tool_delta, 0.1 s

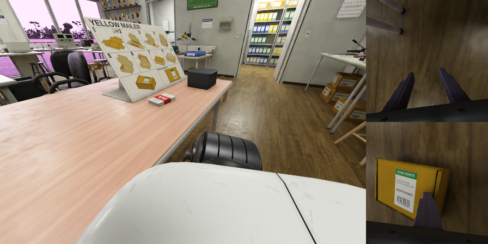R -263 914 373, -37 87 33, 65 49 -58, 0. L -172 827 -407, -33 91 23, 91 38 -16, 60. Base. Head -80 32. Camera 1002, 0 53 85, 100 0 0

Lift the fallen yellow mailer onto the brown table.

R501508502498500500500 L500500500500500500500 B500500500
